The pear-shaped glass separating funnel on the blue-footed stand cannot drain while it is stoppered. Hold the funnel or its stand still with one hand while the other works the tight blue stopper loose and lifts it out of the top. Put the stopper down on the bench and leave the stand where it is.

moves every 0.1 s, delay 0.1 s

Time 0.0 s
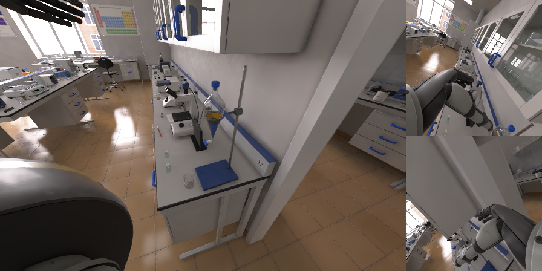C535 R574469290421527555557497582081t513490603i518589604m503590605r489590602l476588586e621533232 L438485334579536550553500415081t513510603i518411604m503411605r489410602l476412586e382542291

hold
R498505506499500499500t500503501i500499501m500499500r500499500l500499500 L504502502500501501500t500499500i500501500m500501500r500501500
R494511515498501498500t500508502i500496501m500498500r500497500l500497501 L510505506499502503500t500499500
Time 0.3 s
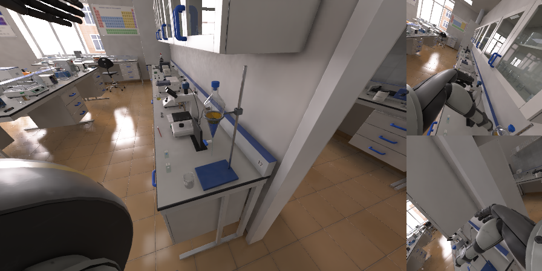C535 R574470291421528555557497582081t513490603i518589604m503589605r489590602l476587586e621533233 L438485334579536549553500415081t513510603i518411604m503411605r489410602l476412586e382542292

R490519527498502497500t500503501i500497501m500497500r500497500l500498501 L518509511498502504500t500498500r500503500l500502501
R486526535497502497500t500506502i500497501m500497501r500495500l500497502 L525512514497503506500t500497501i500502501r500501500l500501500
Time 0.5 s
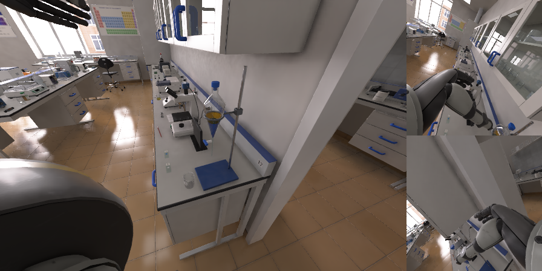C535 R572473296423530556558497582078t513495605i518584606m503588605r490587602l476585587e620534235 L442487336579539547551501414081t513509603i518412604m503411605r489411602l476413586e382540292

R484529539496502496500t500513502i500495501m500495500 L529514516497505507500i500503501m500504500r500503500l500502501
R484530540496502496500t500501500i500501500m500497500r500498500l500499501 L531515517497505507500t500497501m500501500r500501500l500499500
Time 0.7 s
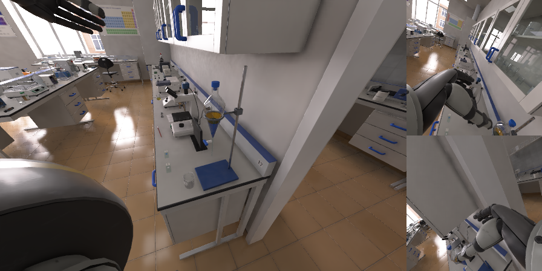C535 R568480304424534556559498581073t513498606i518582606m503586606r490584602l476584588e618536238 L448490339578544544548501412081t513507604i518413605m503412605r490413602l477414586e382538292

R484530541496502496500t500500499i500500499m500496500r500497500l500499501 L531515517497505507500t500497500i500504500m500503500r500504500l500501501
R484530541496502496500i500500499m500496500r500497500l500498501 L531515517497505507500t500497500i500501500m500501500r500504500l500503502
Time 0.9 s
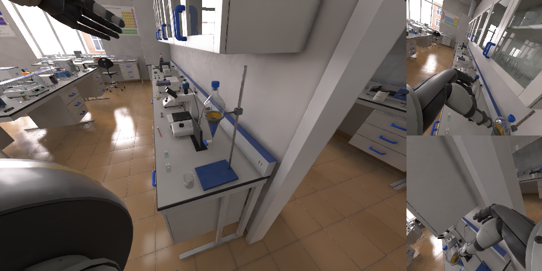C535 R565486313426538556560499580071t513499605i518582606m503583605r490584602l476584588e616538242 L455493343577550540545502411078t513505605i518416605m503413605r490414602l476413586e382534292

R484530541496502496500t500500499m500496500r500495500l500497501 L532515518497505507500t500489502i500505501m500504500r500505500l500505503
R484530540496502496500t500502500i500497500m500496500r500496500l500497501 L532516518497505508500t500499500i500501500m500502500r500501500l500501500
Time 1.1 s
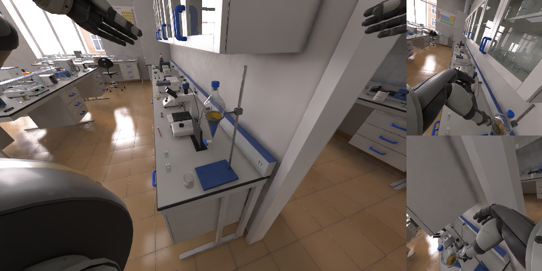C535 R561493322428542556561499579069t513499605i518581606m503581605r490581602l476582589e614540247 L462497347576555536541502409074t513502605i518417606m503415605r490417602l477416588e383528293

R484530540496502495500t500504500i500497500m500495500r500495500 L532516518497505508500t500498500i500504500m500504500r500503500l500502501
R485530541496503495500t500504500i500497500l500498501e483509524 L532515517497505507500t500501500i500499500m500501500r500504500l500503502
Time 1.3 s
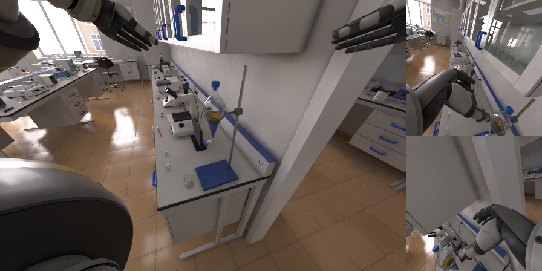C535 R558499330430546555562499579065t513500605i518579606m503578606r490578602l476580589e611541252 L469500351573560532538502407070t513501605i518419606m503417605r490418602l477417588e384522294

R484530541496503496500i500497500m500495500r500495500l501495502 L532515517497504507500t500489501i500505501m500504500l500505502
R484530541496502496500t500503500i500497500m500496500l501495502 L531516517497504507500t500501499i500501499m500502500r500501500l500499499
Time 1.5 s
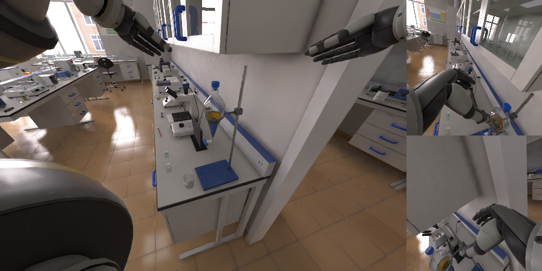C535 R555506339433550555564500577061t513503605i518577606m503575606r490576602l477579590e607543257 L476504354571565528535502406067t513499606i518420606m503418605r490421602l477421590e387515296

R484530540497502496500t500503500i500497500m500495500r500495500l500494502 L532516518497505507500t500500499i500502499m500505500r500503500l500498499e519470512
R484530540497502496500t500503500i500497500m500496500l500496501 L532515518497505507500t500502499i500501499m500505500r500503500l500499500e523471514
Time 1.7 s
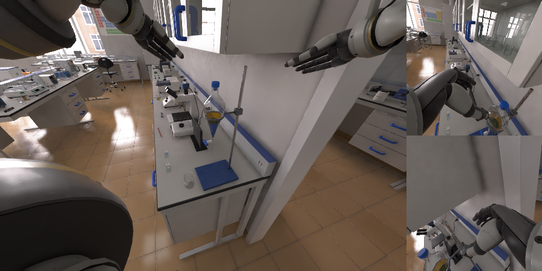C535 R551513348435553554564500577057t513505605i517575606m503573606r490573602l477575592e603544262 L482507358568569524531502405064t513498605i518422605m503420605r490422602l477421590e391508298

R484530540496502496500t500503500i500497500m500495500r500495500l500495500 L531514517497505507500t500497500i500505500m500505500r500504500l500504501e524473514
R485529539496502495500t500503500i500497500 L528513515497504507500t500496500i500503500m500501500r500503500e524477513
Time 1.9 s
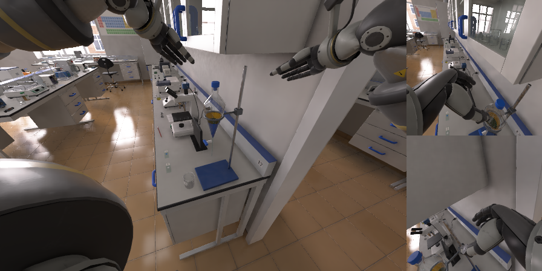C535 R548519357438557554565500576053t513506605i517573606m504570606r490570602l477572592e598545266 L489511361565573519528501404061t513497605i518424605m504424605r490424602l477422591e396502301

R487524533497502496500t500503500i500497500m500497500r500497500l500497500 L522511512498503506500t500487500i500507500m500503500e521482511
R490518525498502497500t500504500i500497500 L516508508499503504500t499500500i500502500m500502500
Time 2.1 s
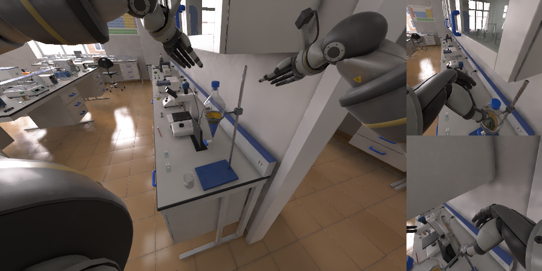C535 R545525364440560553566500575049t513508605i517572606m504568606r490568602l477570592e594545270 L494513364562577516525500403055t513493605i518427605m504425605r490426602l477425591e401498303

R494510514i500496500 L509504504499502502500t499500500m500501500r500501500
R497504505t500503500 L504502502t500504499m500501500l500501501
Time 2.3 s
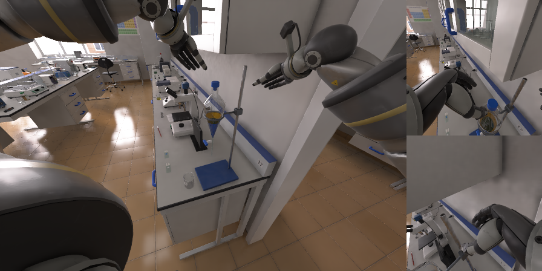C535 R544528368442562553567500574046t513510605i517570606m504567606r490568602l477569592e592545272 L496515365561578515524500403053t512493605i518428605m504426605r490426602l477425591e403496305

Rt500503500i500499500m500498500 L501500500m500501500
Rt500508499i500497499m500497499 Lt500501500l499500500
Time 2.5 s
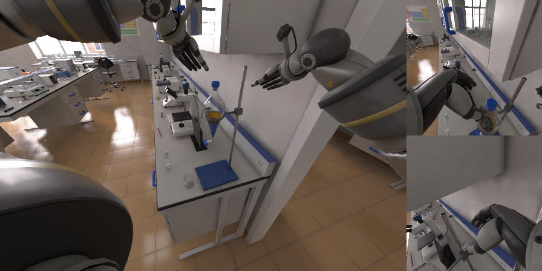C535 R544528368442561553567500574043t513512605i517568606m504567606r490568602l477569592e591545272 L496515365561578515524500403054t513493604i518428605m504427605r490427602l477425592e403496305

Rt500501500i500498500m500500499
Ri500499500m500501500
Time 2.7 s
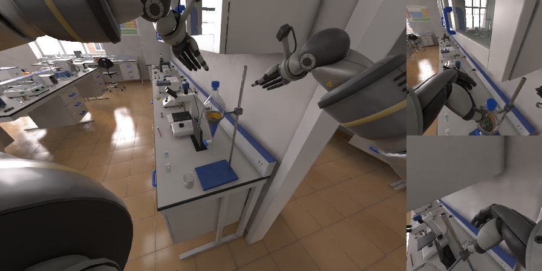C535 R544528368442561553567500574037t513516604i517566605m504565605r490568602l477569592e591545272 L496515365561578515524500403054t513494605i518428605m504427605r490427602l477427592e403496305

R499502501t500498500i500499500m500500501r500498500l500499500 L501502500t500498500i500501500m500502500r500501500l500500499
R494507505 L507509501t500495500i500503500m500501500
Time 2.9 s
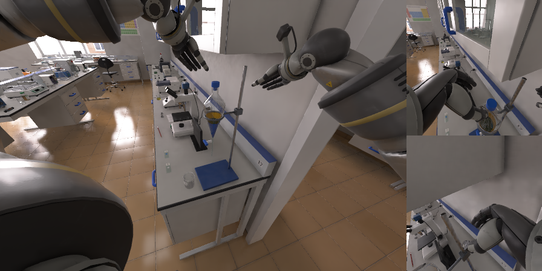C535 R543528368442561553567500574040t513513605i517566605m504566605r490567602l477569592e591545272 L496515365561578515524500403054t513494605i518428605m504427605r490427602l477428593e403496305

R488513510t500502500i500498500m500498500e494499505 L512516503t500499500i500502500m500501500r500502500
R485516513r500497500l500497500e494494506 L515519504r500503500l499500499
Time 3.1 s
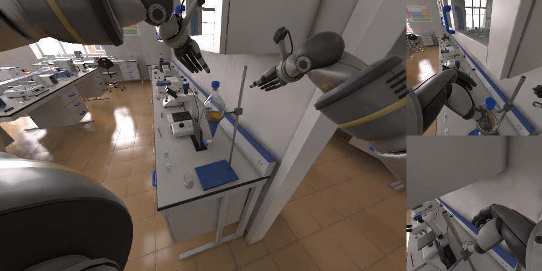C535 R542530369441561553567500574039t513514604i517566605m504565606r490566602l477568592e591546273 L498517366561578515524500403050t513492605i518429605m504428605r490428602l478429593e404496305

R485515513t500509499i500496500m500497499r500495500l500495500e494493505 L515520504t500493500i500504500m500503500r500505500l499501499
R486513512t500502500i500497500m500496500r500497500l500498500e492496506 L513517503t500499500i500502500m500502500r500501500l499496499
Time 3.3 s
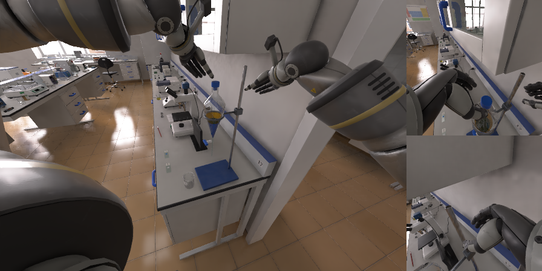C535 R538534373442561553567500574035t513516604i517564605m504564605r490564602l477565592e589544274 L502522367561578515524500403049t513491605i518431605m504429605r490430602l478431593e407495308

R489512510t500504500i500495500m500495500r500495500l500497500e493496506 L511515502t500496500i500505500m500505500r500503500l499498498
R491511508t500503500i500495500m500495500r500495500l500496500 L510513502t500495500i500506500m500507500r500506500l499501498
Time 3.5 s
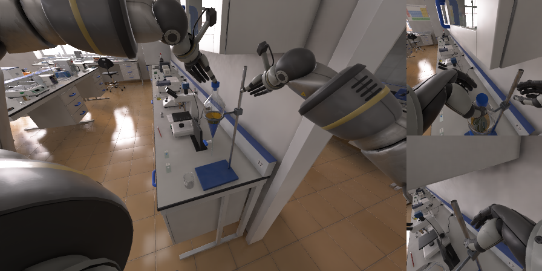C535 R535537375442562553567500574030t513518604i517561605m504561605r490562602l477564592e587543275 L505526367561578515524500403045t513489605i517433605m504431605r490431602l477429593e409495309

R493507506i500495500m500495500r500495500 L508509502t500491500i500509500m500510500r500509500l499507499
R496504503t500504500i500495500m500495500r500495500l500496500 L504505501t500489500i500511500m500511500r500511500l500509500
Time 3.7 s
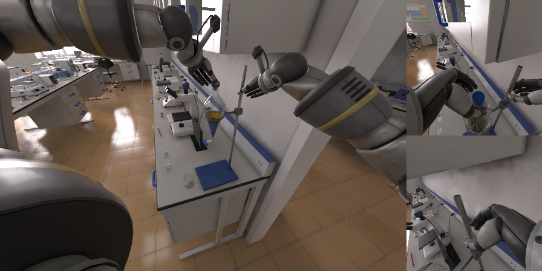C535 R533538376442561553567500574024t513521604i517558605m504558605r490558602l477561592e586543276 L506528367561578515524500403035t513485605i517438605m504436605r490436602l477433592e411495310

R499501501t500503500i500495500m500495500r500495500l500495500 Lt500489500i500511500m500511500r500511500l500510500
Rt500503500i500495500m500495500r500495500l500495500 Lt500490500i500505500m500510500r500510500l500511500
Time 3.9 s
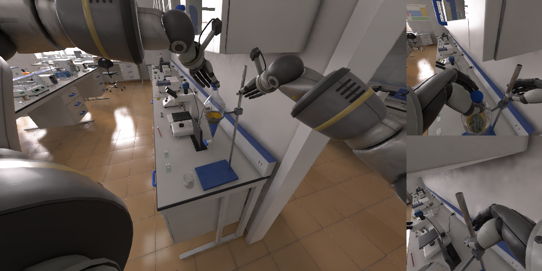C535 R533539377442561553567500574019t513523604i517555605m504555605r490555602l477559592e586544276 L507528368561578515524500403024t513480605i518443606m504443606r490443602l477439592e411495310

Rt500503500i500494500m500495500r500495500l500495500 Lt500496499i500503499m500501499r500505500l500508500
Rt500504500i500494500m500495500r500495500l500494500 Lt501484495i500509497m500503498r500503500
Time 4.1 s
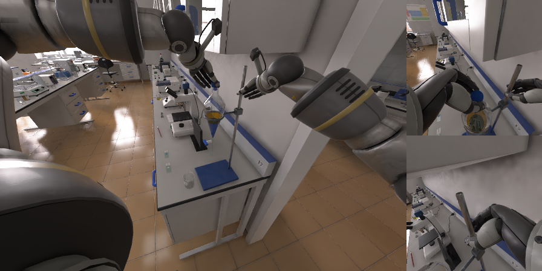C535 R533539377442561553567500574015t513524604i517552606m504552605r490552602l477555592e586544276 L507528368561578515524500403023t513480606i518444606m503444606r490448602l477446592e411495310

R500500500t500504500i500494500m500495500r500495500l500494500 Lt503473489i499514495m500506496
Rt500504500i500494500m500499500r500495500l500494500 Lt503469486i499517494m500509496
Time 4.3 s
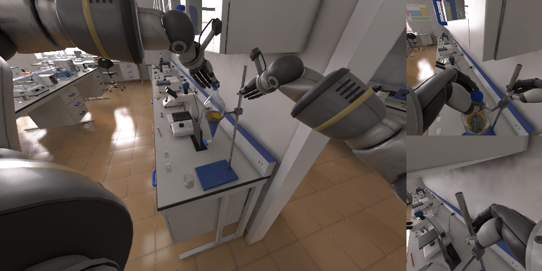C535 R533539377442561553567500574010t513527604i517549606m504550606r490549602l477552592e585544276 L507528368561578515524500403022t513478605i518444605m503443605r490449602l477447592e411494310

Rt500504500i500499499r500495500l500494500 Lt503471487
Rt500504499i500495498m500497499r500494500l500493500 L499499501500503500500t502472488i499518494m501510497r500501500l500502500
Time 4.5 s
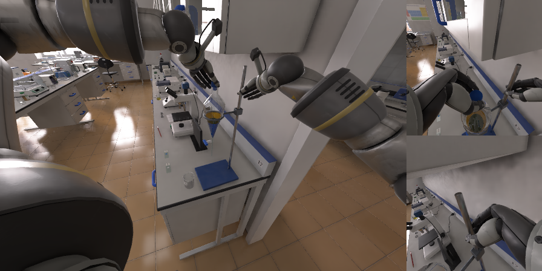C535 R533539377442561553567500574008t513528605i517548606m504550606r490546602l476548592e585544276 L507528367561578515524500403020t513477604i517444605m503443605r490449602l477447592e411494310

Rt501515494i499489495m500493497 L498499501500508500500t503471488i499519494m501511497
Rt503525488i499483493m500490496 L498499502500513499500
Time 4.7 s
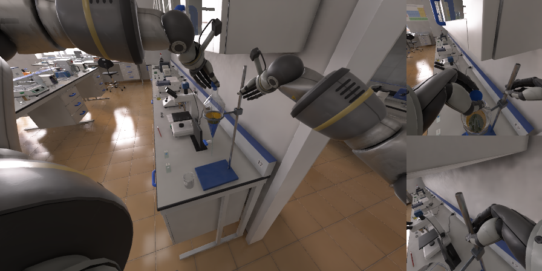C535 R533539377442561553567500574006t513529604i517548606m503549606r490542603l476544592e585544276 L507528367562578511518500402021t513477604i517444606m503443605r490450602l477449592e410495310

Rt503527486i499482492m500490495 L498498502500515499500
Ri499482492m501489495 L499497501500515500500
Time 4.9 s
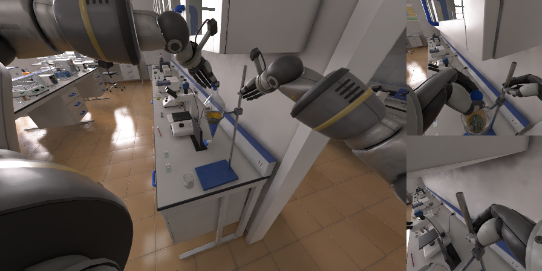C535 R533539377442561553567500574005t513531604i517547605m503549605r490542602l476543592e585544276 L507528368563578506510500401021t514478605i517445606m503444605r490450602l477449592e409497310

Rr500499500 L500496501500514500500t501469487i500518493m501509497
L500494501500511499500
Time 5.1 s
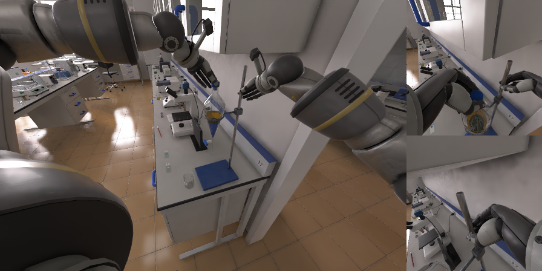C535 R533539377442562553567500574004t513531603i519546605m504549605r490541602l476543592e585544276 L507527368563578499497500400020t514477605i517445606m503444605r490450602l477449592e407499310

L499494501500508500500
L500492500500505500500t500477492i500514495m500508497
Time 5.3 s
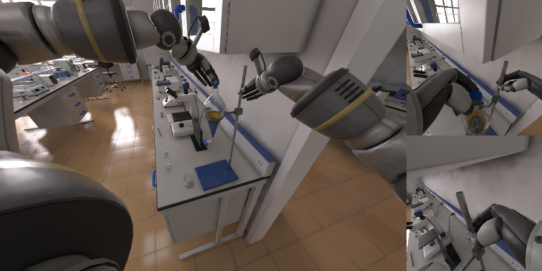C535 R533539377442562553567500574004t513531603i519546605m504549605r490541602l476543592e586544276 L507526368563578495491500400020t513477604i518445606m503443606r490450602l477449592e407500310

L500489500t501479493i500513496
L500491499500501500500
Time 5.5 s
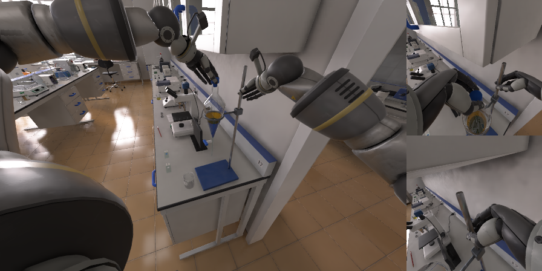C535 R533539377442562553567500574004t513531603i519546605m504549605r490541602l476543592e585544276 L507525368563578493489500401020t512477604i518445606m503443606r490450602l477449592e407500310

L500495499
L500499500
